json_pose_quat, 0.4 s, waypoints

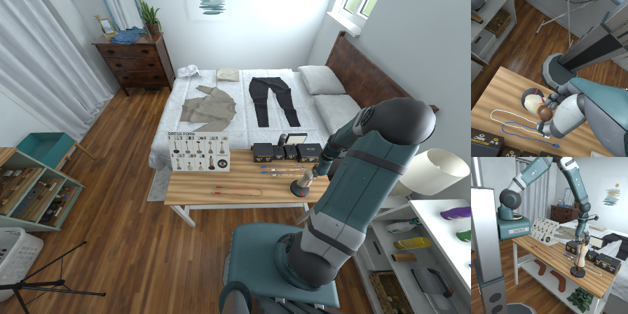R 512 -204 301, 60 -9 -80, -79 12 -60, 36, tips 14 22 124, 21 72 125, 4 73 125. Base. Head 7 55. Camera 12 182 1019, 58 7 -81, 12 -99 0
{"arm": {"position": [0.512, -0.204, 0.301], "rotation": [0.207, -0.617, 0.719, -0.242], "gripper": 0.036, "thumb": [0.014, 0.022, 0.124], "index": [0.021, 0.072, 0.125], "middle": [0.004, 0.073, 0.125]}, "base": [0.000, 0.000, 0.000], "head": [0.122, 0.952]}

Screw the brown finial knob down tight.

{"arm": {"position": [0.512, -0.204, 0.300], "rotation": [0.221, -0.654, 0.684, -0.236], "gripper": 0.038, "thumb": [0.014, 0.020, 0.124], "index": [0.021, 0.073, 0.125], "middle": [0.004, 0.074, 0.125]}}
